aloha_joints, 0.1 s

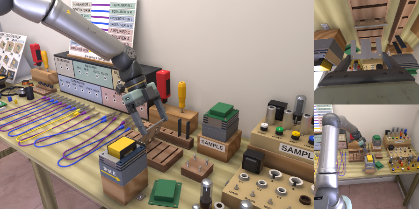R joints 5 41 -15 89 -26 46 -89, 593 -264 138, 0 -49 -87, 100 0 -1, 95. Torso joints 514. Camera 22 -727 539, 72 56 -41, 61 -79 -3
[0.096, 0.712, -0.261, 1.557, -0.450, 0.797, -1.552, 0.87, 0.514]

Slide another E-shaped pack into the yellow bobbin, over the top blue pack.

[0.295, 0.690, -0.139, 1.504, -0.315, 0.841, -1.770, 0.77, 0.514]
